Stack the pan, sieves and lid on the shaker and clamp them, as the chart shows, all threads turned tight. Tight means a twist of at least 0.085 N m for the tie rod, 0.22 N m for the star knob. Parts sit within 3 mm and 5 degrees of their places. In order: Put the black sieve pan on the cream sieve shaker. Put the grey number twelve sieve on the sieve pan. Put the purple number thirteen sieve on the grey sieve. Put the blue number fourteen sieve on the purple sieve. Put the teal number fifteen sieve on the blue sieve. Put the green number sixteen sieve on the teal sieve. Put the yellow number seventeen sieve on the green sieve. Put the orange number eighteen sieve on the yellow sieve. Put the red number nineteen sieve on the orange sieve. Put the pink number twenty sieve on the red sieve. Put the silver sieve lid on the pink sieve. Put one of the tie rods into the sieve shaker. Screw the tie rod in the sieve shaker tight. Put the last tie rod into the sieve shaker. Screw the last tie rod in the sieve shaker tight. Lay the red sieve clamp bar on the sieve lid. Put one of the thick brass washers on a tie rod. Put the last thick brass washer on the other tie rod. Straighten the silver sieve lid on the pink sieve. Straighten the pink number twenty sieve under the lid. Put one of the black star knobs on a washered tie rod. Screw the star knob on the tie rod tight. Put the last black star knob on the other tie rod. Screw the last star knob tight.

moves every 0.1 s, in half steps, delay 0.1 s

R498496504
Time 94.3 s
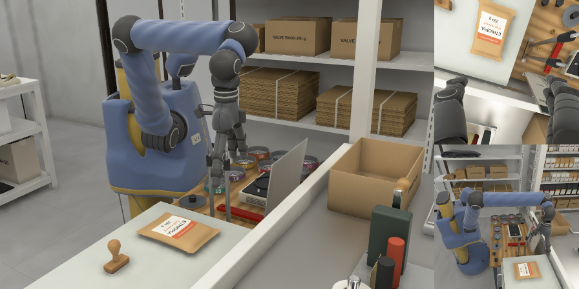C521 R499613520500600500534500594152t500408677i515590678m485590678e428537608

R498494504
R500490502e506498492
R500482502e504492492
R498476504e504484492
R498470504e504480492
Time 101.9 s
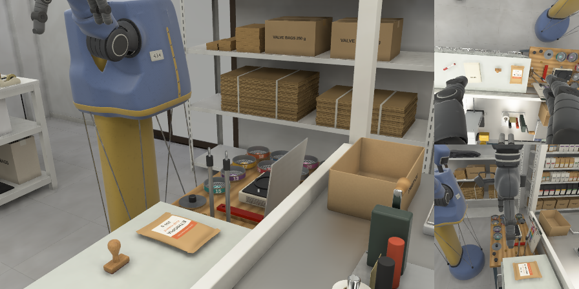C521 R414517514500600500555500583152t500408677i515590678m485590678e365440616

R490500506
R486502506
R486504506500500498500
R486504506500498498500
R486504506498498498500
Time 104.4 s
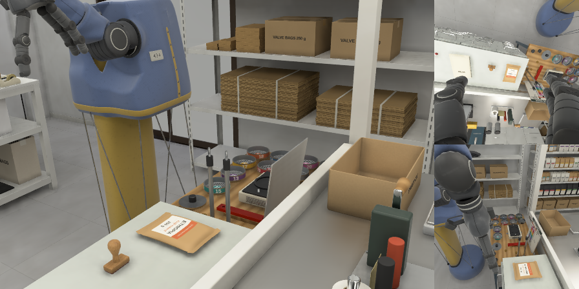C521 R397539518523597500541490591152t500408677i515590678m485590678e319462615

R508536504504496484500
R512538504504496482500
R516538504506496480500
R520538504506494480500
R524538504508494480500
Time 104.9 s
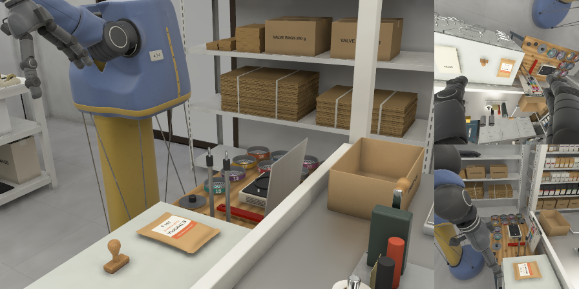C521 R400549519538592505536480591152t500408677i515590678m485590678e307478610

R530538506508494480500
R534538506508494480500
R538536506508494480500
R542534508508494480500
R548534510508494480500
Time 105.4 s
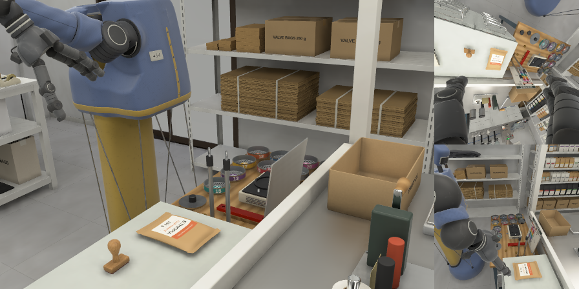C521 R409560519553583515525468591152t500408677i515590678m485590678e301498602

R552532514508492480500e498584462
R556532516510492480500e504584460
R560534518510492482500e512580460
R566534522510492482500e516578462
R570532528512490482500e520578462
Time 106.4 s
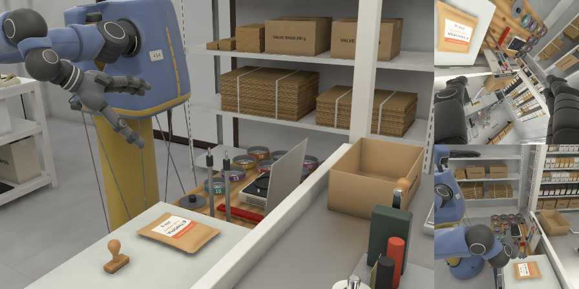C521 R445579531572557540497445584152t500408677i515590678m485590678e308539582

R588520554512486490500
R590516558514486490500
R592514562512486492500e562554468
R592510564510486492500e562544466
R598504572510484492500e572542466
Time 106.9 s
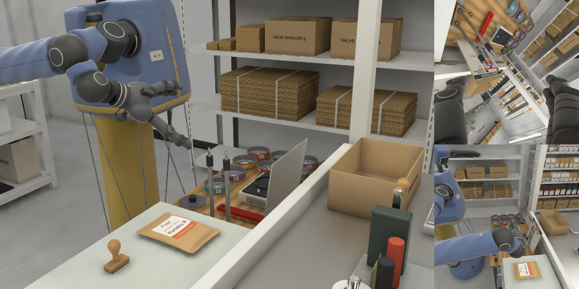C521 R469585545570545556481437575152t500408677i515590678m485590678e322555573

R598506574510484494500e578544466
R592506572508486496500e576536468
R588504574504484498500e582528472
R586502576502484500500e584520476
R586502578502486500500e586522474
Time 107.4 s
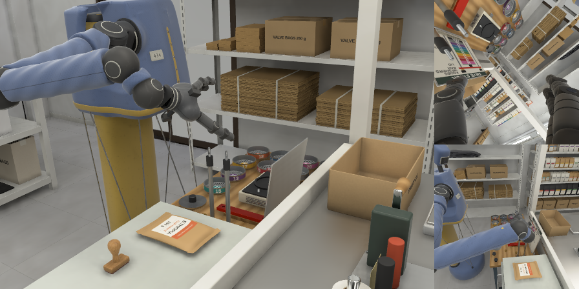C521 R495587564562537569467432566152t500408677i515590678m485590678e343565564

R584500578500486502500e588512478
R582500580498486502500e590508480
R578498582498486502500e588500482
R574498584496486504500e588492486
R572494584494486504500e592488488
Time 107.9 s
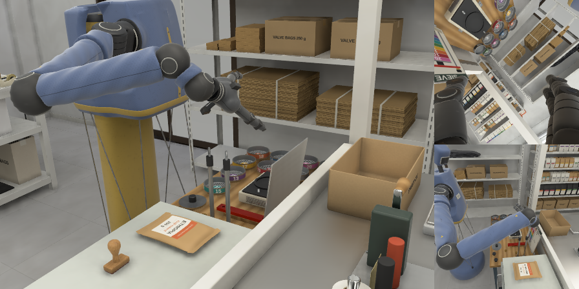C521 R518588585551538577460431560152t500408677i515590678m485590678e367568558

R570494586492484504500e596486494
R564494586492484504500e594478494
R560492586492486504500e586472498
R556492584490488504500e584468498
R552492584488488504500e584470504
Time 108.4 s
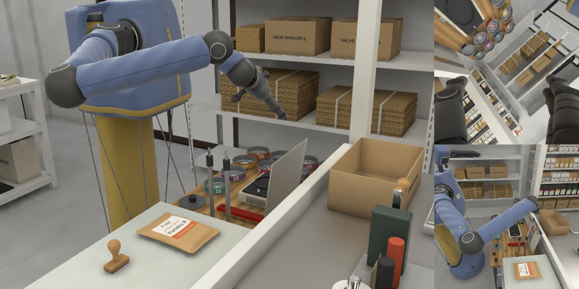C521 R537588608537545581454433558152t500408677i515590678m485590678e392562556

R548492584488486504500e586464508
R544492582486486504500e584458512
R540492580486488504500e576452512
R536494578484488504500e576450516
R532494574484490504500e572454518
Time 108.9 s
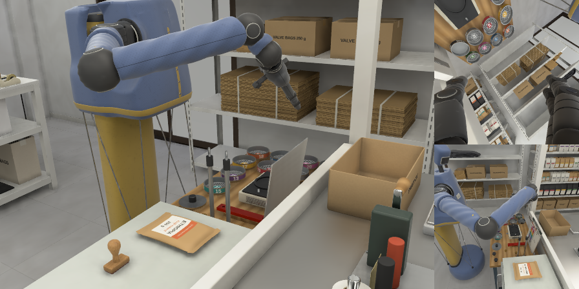C521 R550587629525556579449438560152t500408677i515590678m485590678e415552558

R530494570484490506500e574452522
R526496566482490504500e568446524
R524498564482490504500e564444526
R520498562482490504500e562446528
R518498558482492504500e556442530
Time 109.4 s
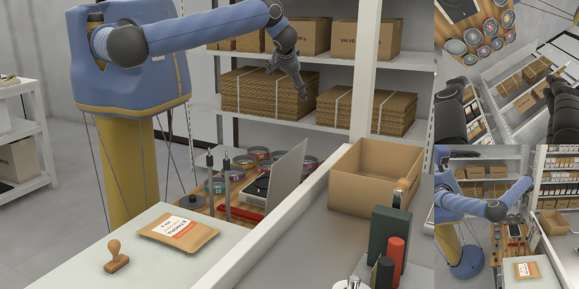C521 R558587648515568572446445563152t500408677i515590678m485590678e435537564

R516498552482492504500e554442532
R514500548482492502500e550442534
R514500546480492502500e550446536
R510500542480494502500e546446538
R510502538480494502500e542446538
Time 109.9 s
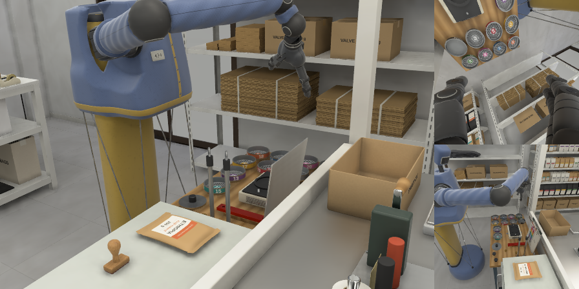C521 R562588661507580560442454567152t500408677i515590678m485590678e449522574

R508500534482494502500e540446540
R506500532482496502500e538450540
R506500526482496502500e536450542
R506500524482496502500e534452542
R506500522482496502500e532454542
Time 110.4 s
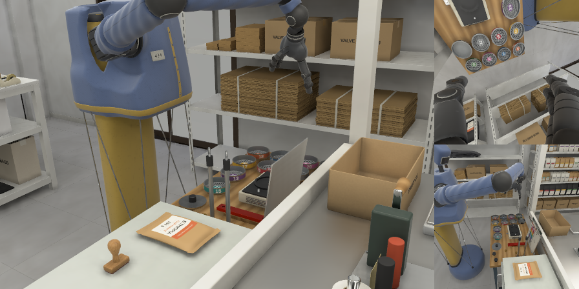C521 R564589668503589546440465571152t500408677i515590678m485590678e460507584

R504500518482496500500e528454542
R504500516482498500500e524456540
R502500514484498500500e524460540
R502500512484498500500e522462540
R502498508484498500500e520464540
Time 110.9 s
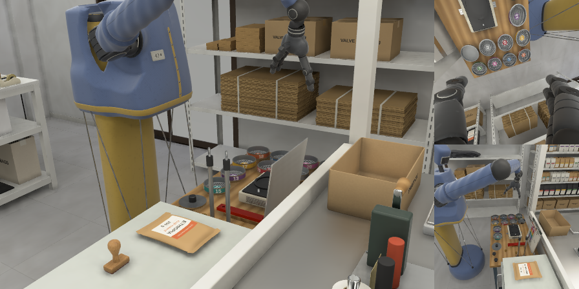C521 R566590672501595531438476574152t500408677i515590678m485590678e467494595

R502498508484498500500e518466538
R502498506486498500500e518470536
R502496506486498500500
R502496504486498500500e514474534
R502496504488498500500
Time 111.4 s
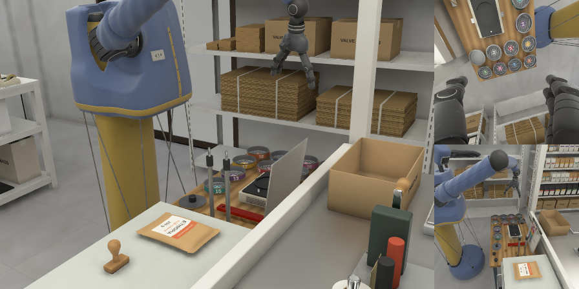C521 R567590673500598518436486576152t500408677i515590678m485590678e471485605

R502496502490500500500e512476530
R502496502490500500500e510476530
R500496502490500500500e510480528
R500496502490500500500e510486522
R500496502492498500500e508486520
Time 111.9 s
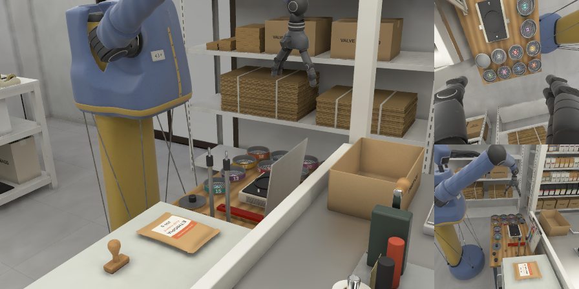C521 R567590672500600508436493576152t500408677i515590678m485590678e473477613

R500496500492498500500
R500496500494500500500
R500496502494500500500
hold
R500496504496500500500e504494510
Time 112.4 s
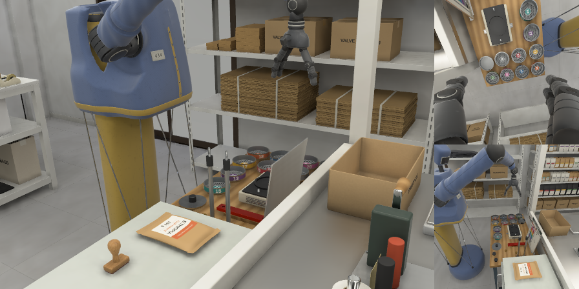C521 R567590672500600502435498576152t500408677i515590678m485590678e474474618

R500496502e502494510
hold
hold
hold
hold
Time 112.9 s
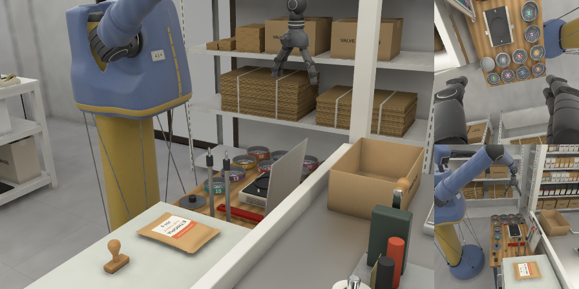C521 R568589672500600500435499576152t500408677i515590678m485590678e474472620

hold
hold
R498496506
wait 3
R506516500498492498500t500506500i500494500m500494500
R514538494498482498500t500512500i500488500m500488500
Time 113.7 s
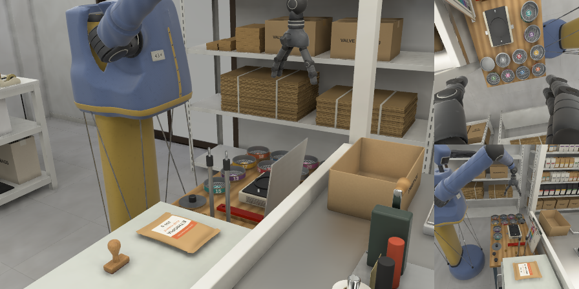C521 R567589672500600500435499576152t500408677i515590678m485590678e474472620

R524566488500470500500t500511500i500489500m500489500
R532590482500460500500t500510499i500490499m500490499e540544502
R538606478500454500500t500507500i500489500m500489500e546550506
R538610478500452498500t500506500i500496500m500496500e548556506
R538610476500450498500t500506500i500495500m500495500
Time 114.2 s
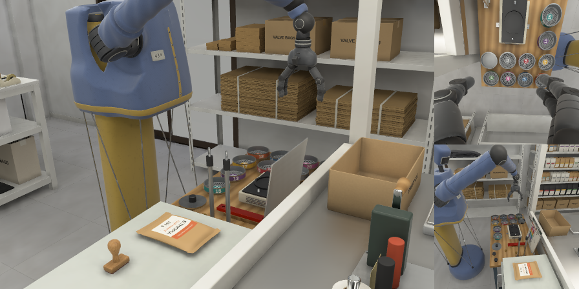C521 R575609667499600500415499553127t500424677i515573678m485573678e483481621

R538610476498450498500t500498500
R540610476498450498500t500509502i500488501m500488501
R540612478500450498500t500502500i500499500m500499500e548582504
R540612476500450498500t500508500i500495500m500495500e544604490
R540610476500450498500t500499498i500504499m500504499e540618484
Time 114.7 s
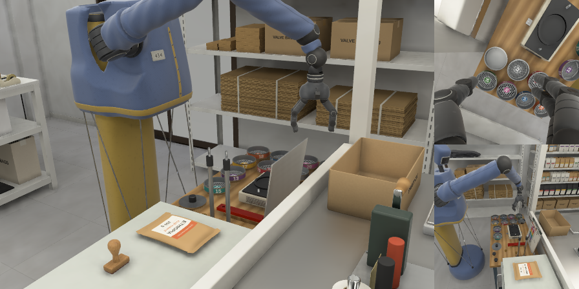C521 R586640660499600500400499509111t500431678i515564679m485564679e496499624

R538608476500452498500t500498499e534620484
R534598478500456498500e530612492
R526576486498466498500e522588498
R516548492498478498500e514560500
R508520498e508530502
